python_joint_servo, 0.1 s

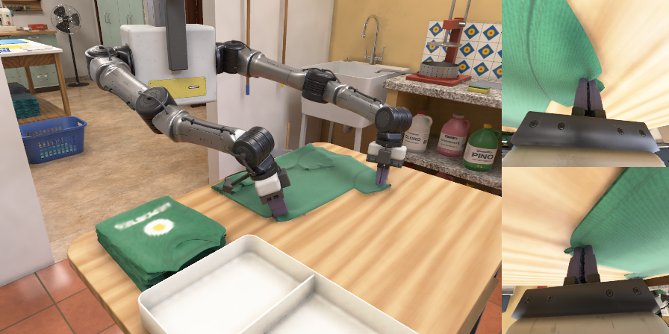R joints 76 -10 -60 23 68 -71 144, 725 50 20, 17 34 -92, -89 45 0, 4. L joints 78 32 -77 36 86 -80 -54, 711 398 17, 10 -14 -98, 83 56 1, 2. Torso joints 240. Base. Camera 1373 -365 482, -81 42 -42, 45 89 1
right.servo_j([1.323, -0.167, -1.047, 0.404, 1.185, -1.232, 2.510])
right.gripper.move(0.004)
left.servo_j([1.362, 0.566, -1.337, 0.637, 1.507, -1.392, -0.936])
left.gripper.move(0.002)
torso.move(0.240)
base.move(0.000, 0.000, 0.000)

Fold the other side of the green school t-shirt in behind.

right.servo_j([1.321, -0.168, -1.041, 0.396, 1.191, -1.236, 2.468])
right.gripper.move(0.006)
left.servo_j([1.364, 0.584, -1.334, 0.672, 1.505, -1.398, -0.931])
left.gripper.move(0.000)
